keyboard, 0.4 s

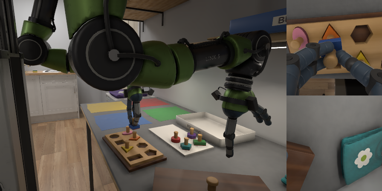R 287 200 455, 43 88 21, 79 -48 38, 126, tips 0 -75 146, 12 74 147, -12 74 147. L -32 244 682, 1 100 2, 34 2 -94, 3, tips 0 10 145, 12 -9 147, -12 -12 146. Base. Camera 1147, 0 20 98, 100 -1 0

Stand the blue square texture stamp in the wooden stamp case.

L> a39 f23 s20 e2 x3
